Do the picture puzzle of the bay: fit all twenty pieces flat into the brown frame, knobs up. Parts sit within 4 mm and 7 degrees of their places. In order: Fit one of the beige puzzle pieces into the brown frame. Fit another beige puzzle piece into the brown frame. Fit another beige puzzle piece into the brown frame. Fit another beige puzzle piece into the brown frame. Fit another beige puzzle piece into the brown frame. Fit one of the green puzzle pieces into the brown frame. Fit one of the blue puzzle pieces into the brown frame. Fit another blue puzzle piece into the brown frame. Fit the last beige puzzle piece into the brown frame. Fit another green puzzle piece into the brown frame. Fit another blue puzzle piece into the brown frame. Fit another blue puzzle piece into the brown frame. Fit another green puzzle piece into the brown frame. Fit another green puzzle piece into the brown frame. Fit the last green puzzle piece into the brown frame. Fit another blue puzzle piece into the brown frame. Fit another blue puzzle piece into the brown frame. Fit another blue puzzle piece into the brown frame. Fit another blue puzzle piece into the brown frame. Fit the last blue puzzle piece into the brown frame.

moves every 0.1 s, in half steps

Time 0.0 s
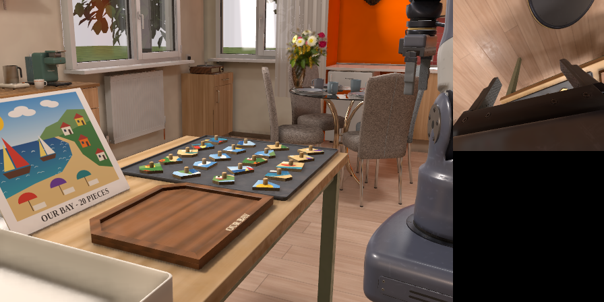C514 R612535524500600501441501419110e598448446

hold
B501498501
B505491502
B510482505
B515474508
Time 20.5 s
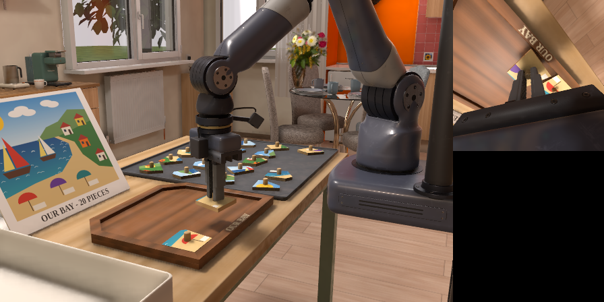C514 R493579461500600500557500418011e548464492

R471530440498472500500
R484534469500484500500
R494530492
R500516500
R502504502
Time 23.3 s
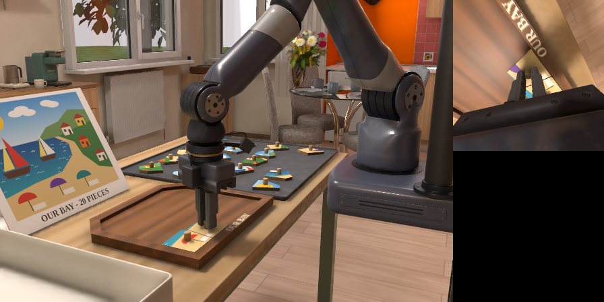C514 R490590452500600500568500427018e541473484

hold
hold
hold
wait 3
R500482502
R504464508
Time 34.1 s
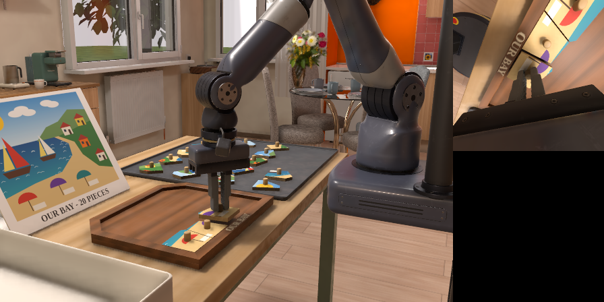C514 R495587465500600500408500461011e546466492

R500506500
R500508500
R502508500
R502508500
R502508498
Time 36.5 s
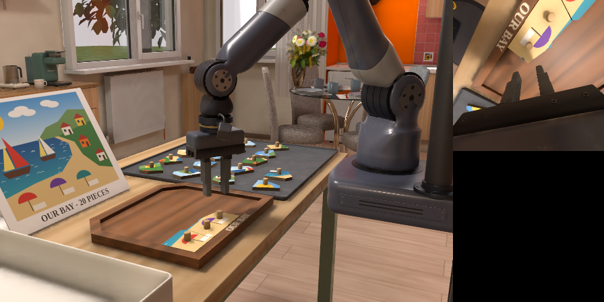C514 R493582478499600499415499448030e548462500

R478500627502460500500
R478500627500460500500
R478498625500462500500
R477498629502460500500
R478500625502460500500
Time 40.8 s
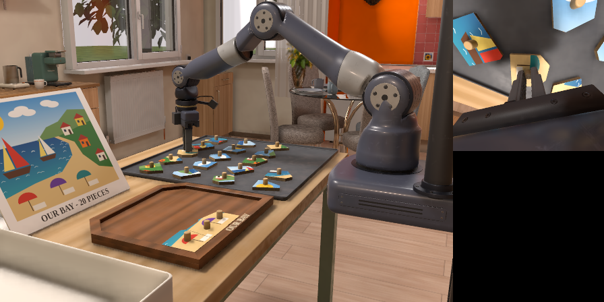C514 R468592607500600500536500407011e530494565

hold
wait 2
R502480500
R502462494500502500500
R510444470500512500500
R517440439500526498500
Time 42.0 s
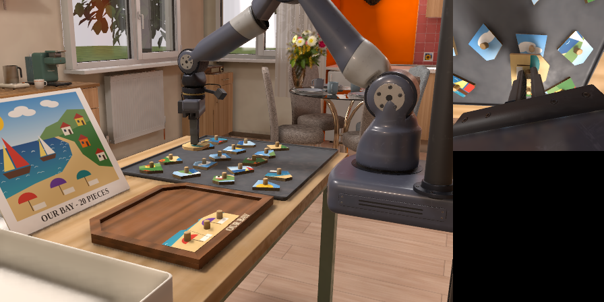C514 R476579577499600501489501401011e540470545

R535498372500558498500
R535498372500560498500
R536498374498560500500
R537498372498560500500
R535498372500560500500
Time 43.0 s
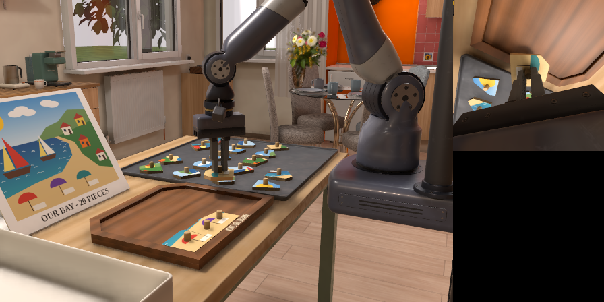C514 R496579502500600501403500474011e552457511

R532504381498556500500
R527516401498548500500
R518528429500534500500
R510532462500518500500
R503530488
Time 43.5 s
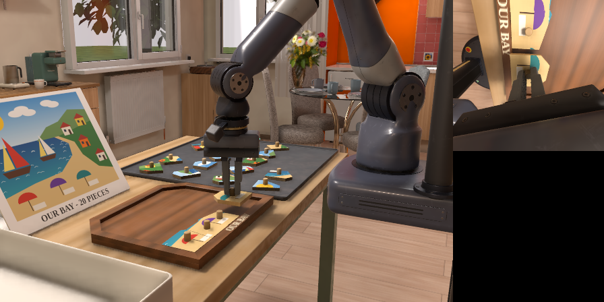C514 R502583479500600501401500511011e551460499

R500518502
R500504502
hold
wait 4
R500500504
hold
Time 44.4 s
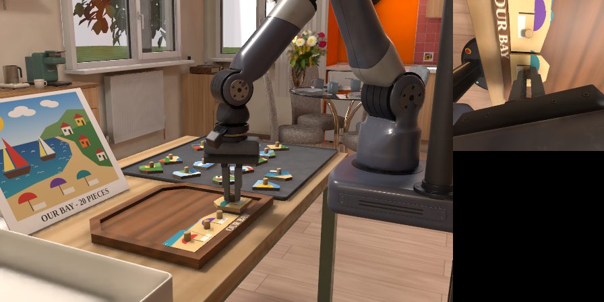C514 R502587479500600501401500512011e549461499

hold
hold
R502500500498500502500
R502502500
R502506502500500502500
R502508502
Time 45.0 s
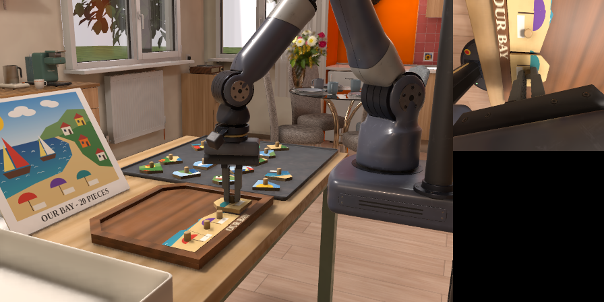C514 R502588479499600500401499512011e549461499

R502508500
R502508498
R502508498
R502504498
hold
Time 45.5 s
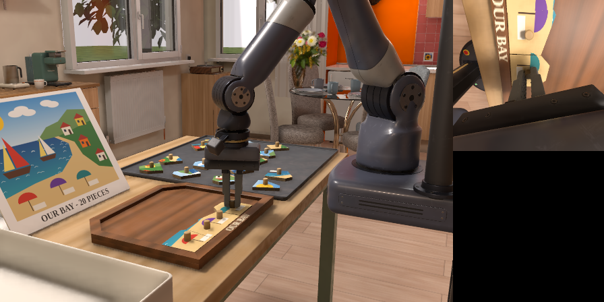C514 R502590479499600500401499512011e548462498

R502500500
hold
hold
R500498502500500500519
hold
R502500500
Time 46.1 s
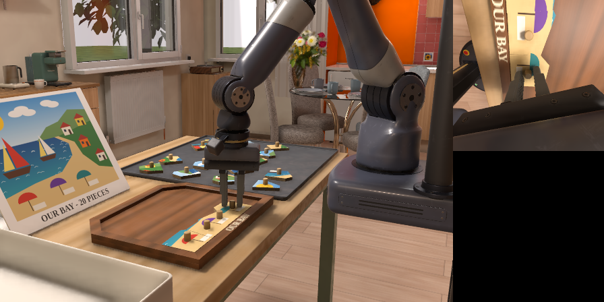C514 R502590479499600500401499512020e548462498

R502500500
hold
hold
R502482502
R504464508
R512458541
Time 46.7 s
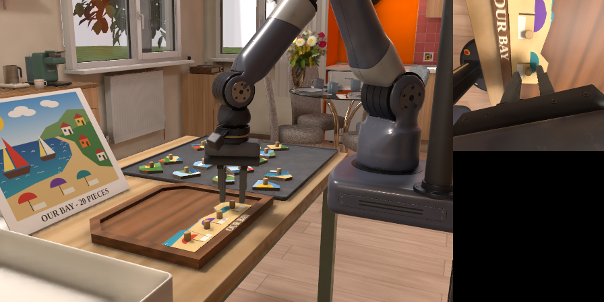C514 R502586479499600500401499512030e550460499

R522466577
R531478608
R536492622500502500500
R536498626
R536500628
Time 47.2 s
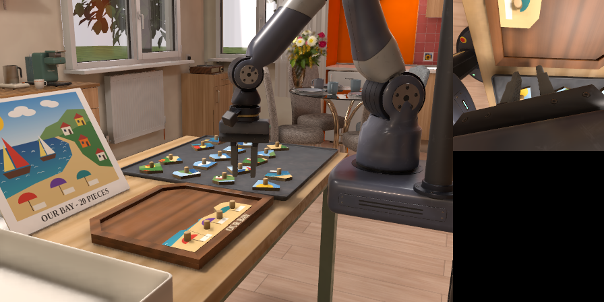C514 R510581507499600500401499513030e559454514

R537500632500502498500
R535500630
R537500630
R536500628
R536500628
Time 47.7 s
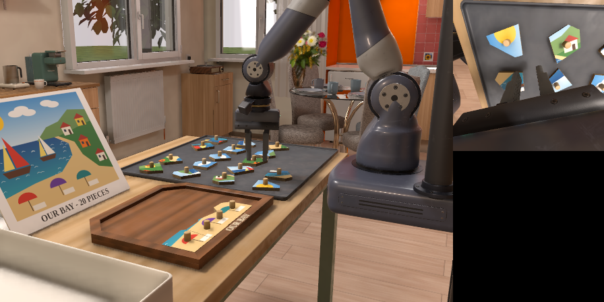C514 R519582543499600499401500514030e564452529

R535500630502502500500
R533500630
R535500632
R535500630
R533500630
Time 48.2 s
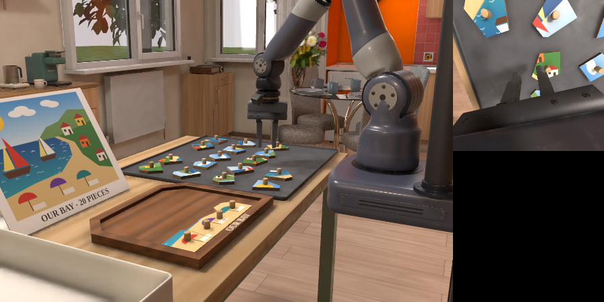C514 R528581575499600499401499515030e567455546

R533500630
R535500632502502498500
R535500630
R534502622
R529510606
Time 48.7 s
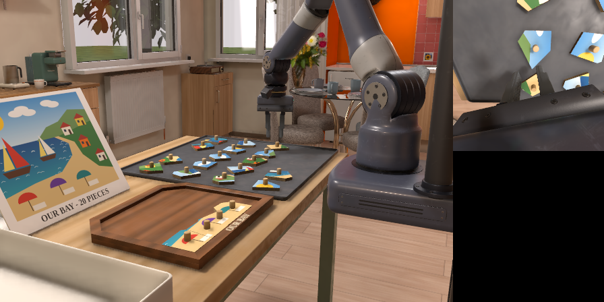C514 R539582613500600499401500516030e569462563

R522516583
R513522551
R505526524
R502516506
hold
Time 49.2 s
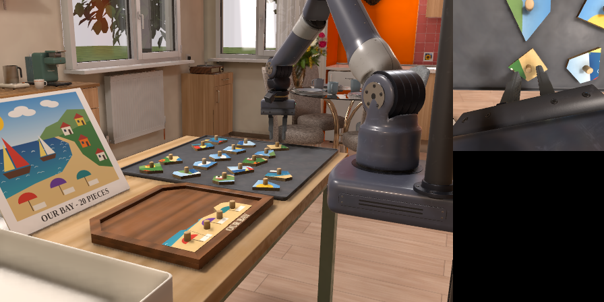C514 R542587626500600500401500515030e569468573

hold
R500500500
hold
R500506500
R500512498
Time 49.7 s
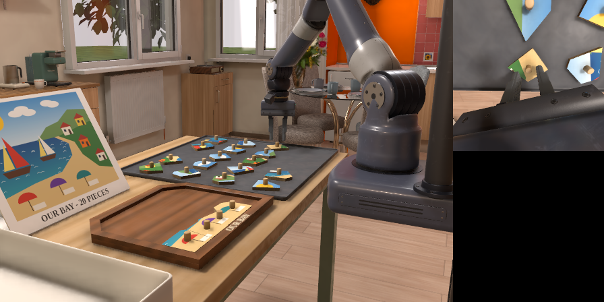C514 R542588626500600500401500516030e569469573

R500518498
R500518500
R500514500
R500508498
R500504498
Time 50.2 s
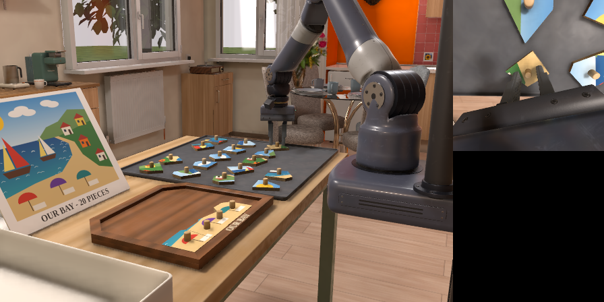C514 R542592626500600500401500515030e568471575

hold
R502498500
R502498500500502500470
hold
hold
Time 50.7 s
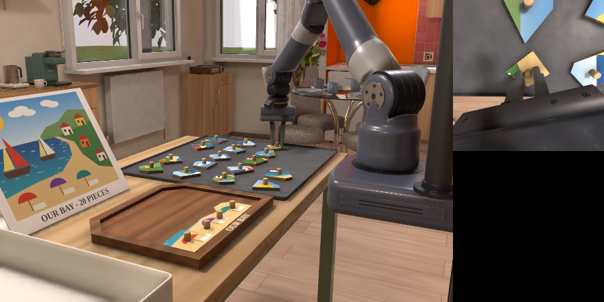C514 R542592626500600500401500516020e568471575

hold
hold
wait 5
R500498496
hold
hold
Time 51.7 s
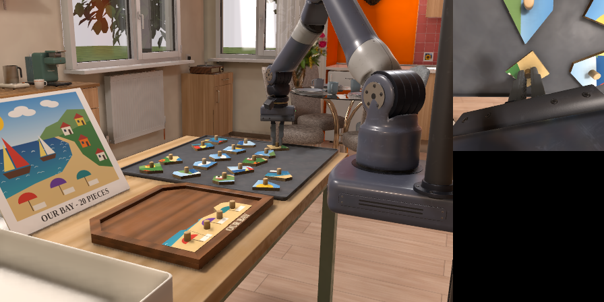C514 R542592625500600500401500516011e568471575

hold
R502484500
R500466496500498502500
R495448476500486502500
R489440449500472500500
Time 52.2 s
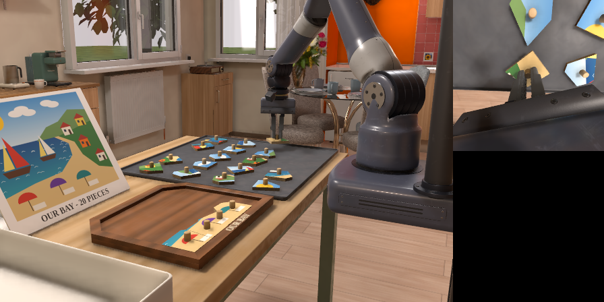C514 R541584622499600500400499509011e569467571

R480454415500456500500
R476478389498442500500
R472492378498436500500
R470498374500434500500
R470500374500434500500
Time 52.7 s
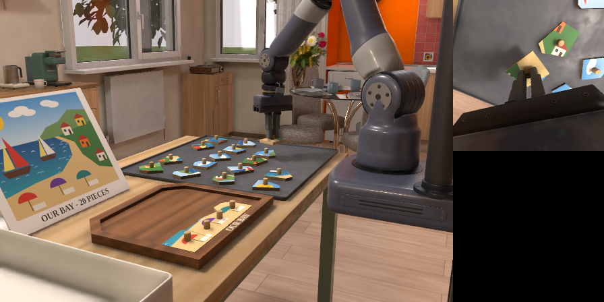C514 R533579591500600501411500454011e569456552

R472498376498436500500
R472498376498434500500
R470500376498434500500
R470500378498434502500
R470500378498434502500
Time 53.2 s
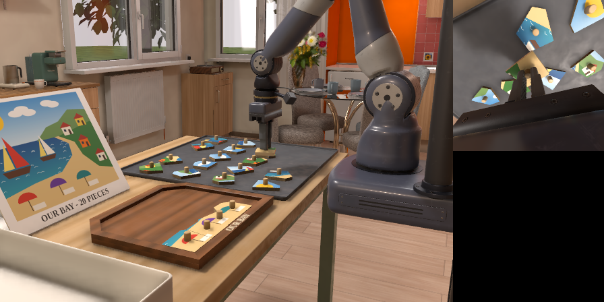C514 R525579557500600501455501411011e568451535

R470500376498434500500
R470500378498434500500
R470500378498434500500
R470500380498436500500
R470500380496436500500
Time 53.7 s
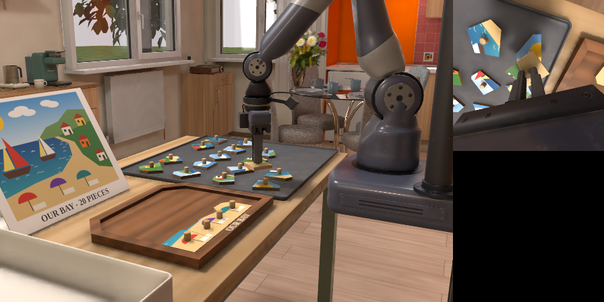C514 R517579523500600501516501401011e565451522

R468500376496434500500
R468500380498436500500
R472504388498440500500
R477518409498452502500
R483532435498466502500
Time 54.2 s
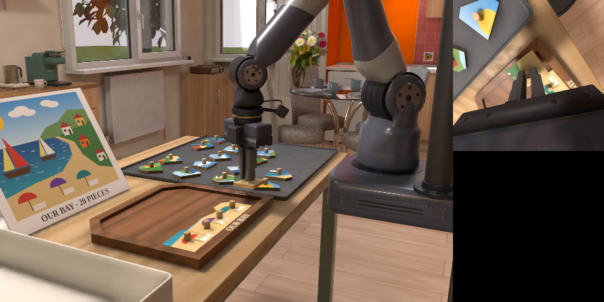C514 R510582494500600501564501423011e559454509

R490534465498482500500
R497528490498494500500
R500516500
hold
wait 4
R500498504
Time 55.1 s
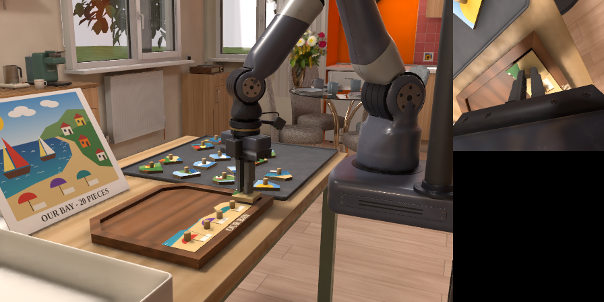C514 R509587491500600500568500427011e553457505

hold
hold
hold
R502502502
R502504502502500502500
R502506502
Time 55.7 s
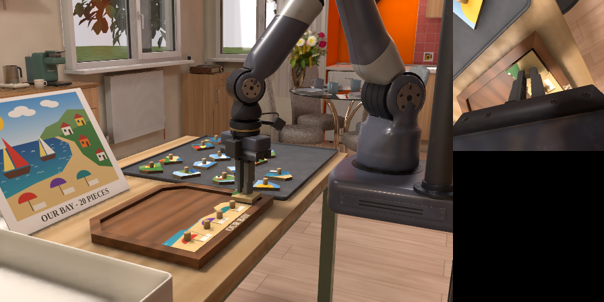C514 R509587492499600500568501427011e553458505

R502508500
R502508500
R502508502
R504508502
R504504502
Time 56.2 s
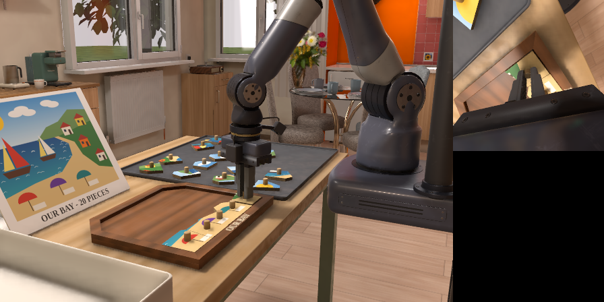C514 R509590492499600501568501427011e551459504

R504500502
hold
R502500502
hold
R502500502500500500519
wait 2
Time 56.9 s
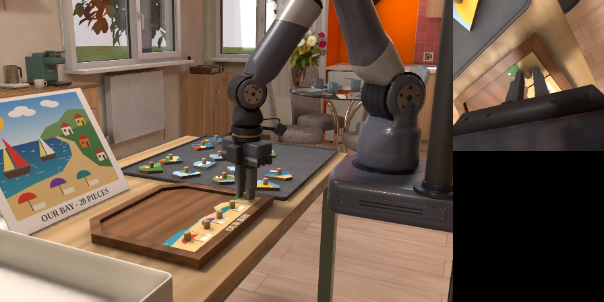C514 R509590492499600501568501427023e551459504

hold
hold
hold
R502482500
R500466506
R494460534500494500500
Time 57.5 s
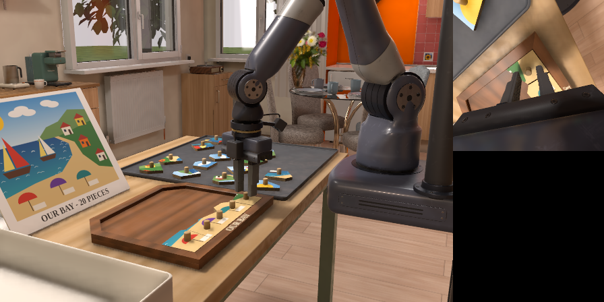C514 R509588492499600501568501427030e554457505

R487464567500486500500
R481478595500480500500
R476492613500478500500
R474498623500476500500
R474500625500474500500
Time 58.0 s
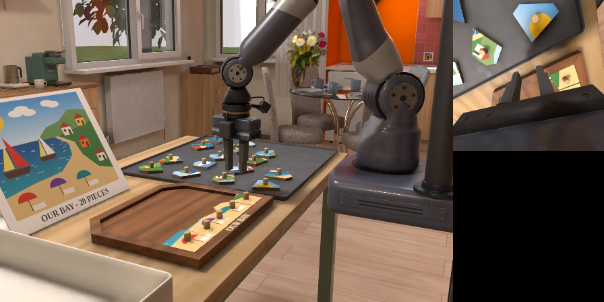C514 R504582518499600500580501440030e555455518

R474500625500474500500
R474500625502476500500
R474500625502476500500
R474500625502474500500
R474500621500474500500
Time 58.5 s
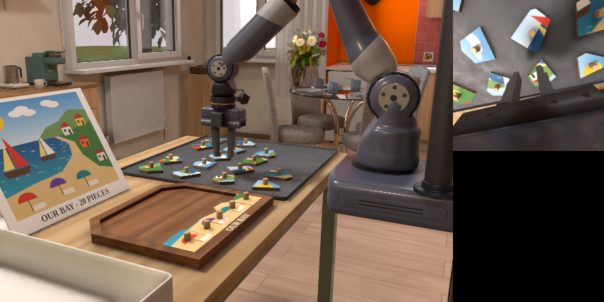C514 R496582552500600500592500461030e550460534

R474500623500474500500
R474500623502476500500
R474500623502476500500
R474500623500476500500
R474500623500476500500
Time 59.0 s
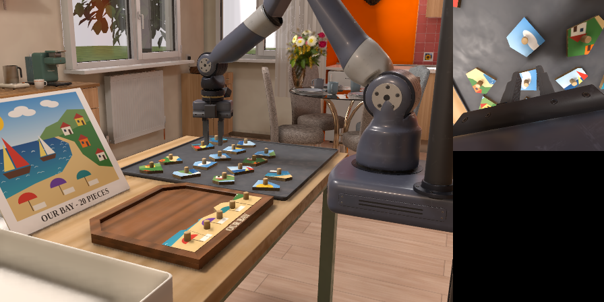C514 R489582586500600499599500484030e544469552

R474500621502474502500
R474500621502474502500
R476500619502476500500
R476502611502478500500
R481508593500482500500
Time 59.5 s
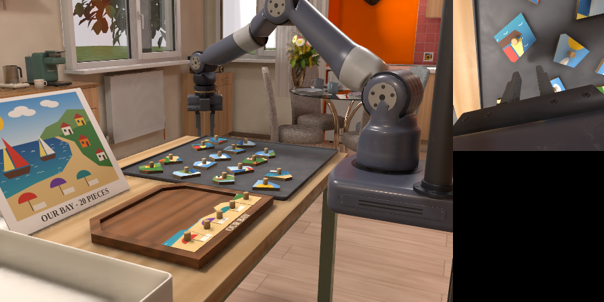C514 R482582619500600500600500507030e539486569

R486516573500486500500
R492522542502492502500
R497522516502496502500
R500512504
hold
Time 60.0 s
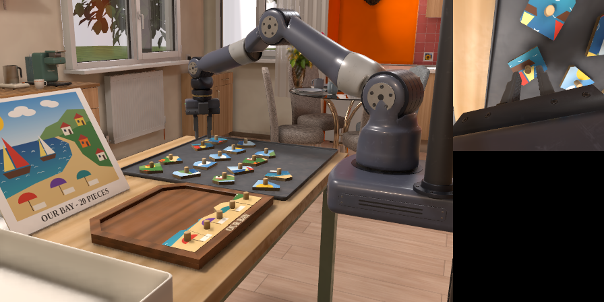C514 R480587629500600500599500515030e537497575

R500500498
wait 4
R502498498
hold
hold
R500504498
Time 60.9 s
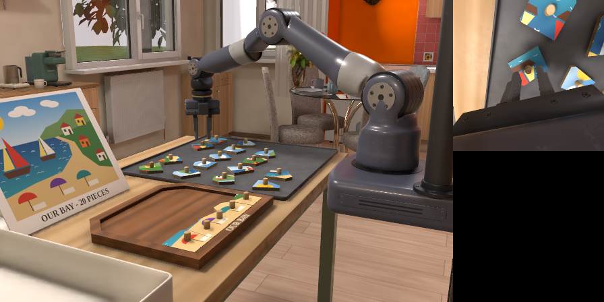C514 R479587629500600500599500515030e537497575

R500512498
R502516498
R502516500
R502514500
R502508500
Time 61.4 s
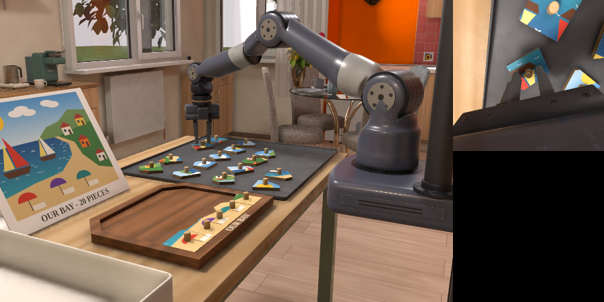C514 R479591629500600500599500515030e536499576

hold
hold
R500498498500500500470
hold
hold
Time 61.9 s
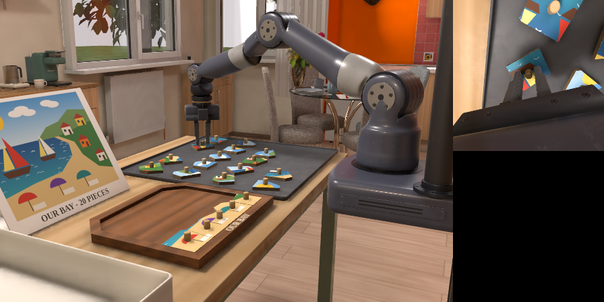C514 R479592629500600500599500515023e536500576

hold
hold
hold
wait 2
R502482500
R502464496500502500500
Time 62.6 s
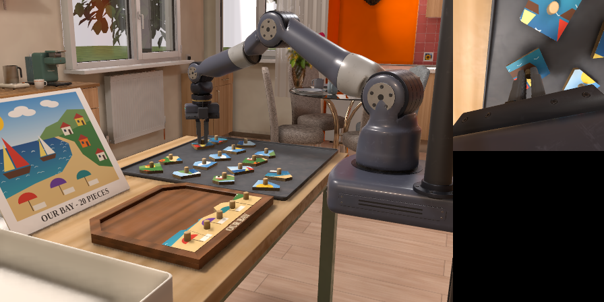C514 R479589629500600500599500515011e536499576

R499446474500510500500
R497440444500520500500
R497452410500532500500
R496476384500542500500
R493490371500548498500
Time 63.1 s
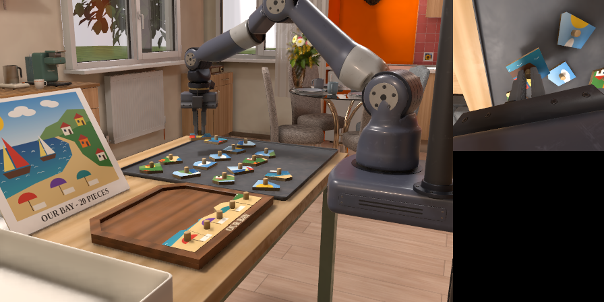C514 R478579607500600501599500486011e538483564

R493496371500548498500
R494498374498546500500
R495498370498548500500
R495498372500548500500
R494498374500548500500
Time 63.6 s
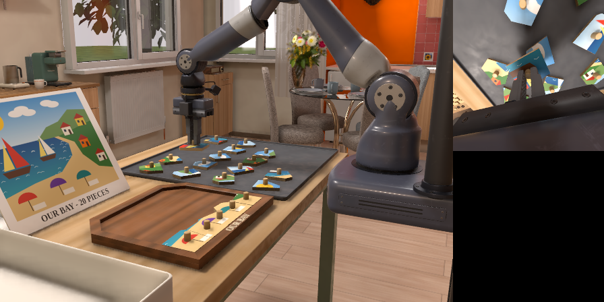C514 R476579572500600501583500444011e539472546

R494498374500548500500
R492498373498548500500
R492498373498548500500
R494498374500548500500
R494500376500548500500
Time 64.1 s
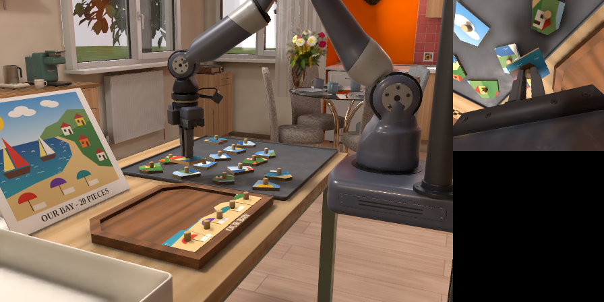C514 R473579536500600501549500413011e538467528

R492498375498548500500
R492498375498546500500
R492498373500548500500
R492498373500548500500
R494498376500548502500
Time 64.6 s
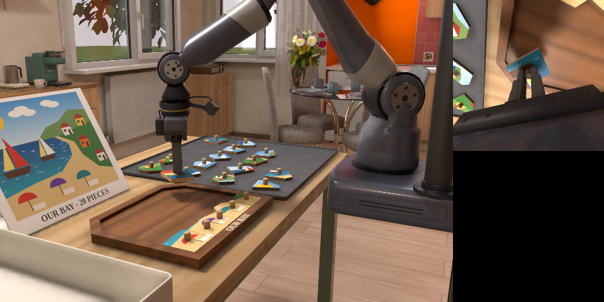C514 R471579504500600501511500401011e537468512

R494500376500548500500
R493498371498548500500
R492498375498548502500
R492498373500548502500
R494500378500546500500
